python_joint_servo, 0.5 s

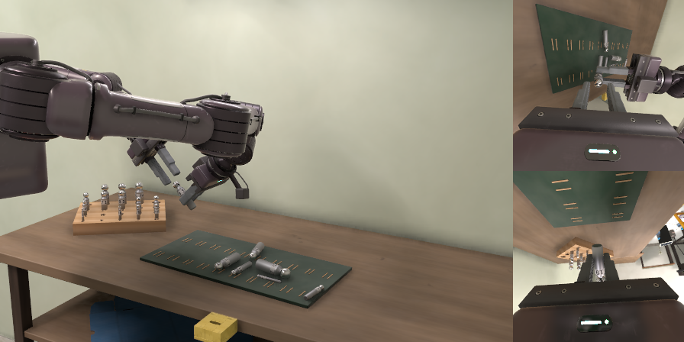R joints 79 19 -89 68 -61 30 33, 520 58 146, -24 66 -71, -94 -34 0, 18. L joints 92 66 -103 113 -37 13 -19, 500 110 194, 24 -66 -71, 24 -67 70, 31. Torso joints 810. Base. Camera -215 -1150 586, 60 76 -25, 79 -61 2
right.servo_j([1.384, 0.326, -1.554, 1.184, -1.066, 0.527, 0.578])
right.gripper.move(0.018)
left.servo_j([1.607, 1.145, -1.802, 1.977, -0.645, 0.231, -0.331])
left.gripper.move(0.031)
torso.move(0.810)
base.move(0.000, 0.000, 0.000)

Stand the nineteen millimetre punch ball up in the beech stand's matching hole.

right.servo_j([1.385, 0.324, -1.555, 1.180, -1.066, 0.530, 0.574])
right.gripper.move(0.000)
left.servo_j([1.565, 1.080, -1.808, 1.939, -0.607, 0.195, -0.331])
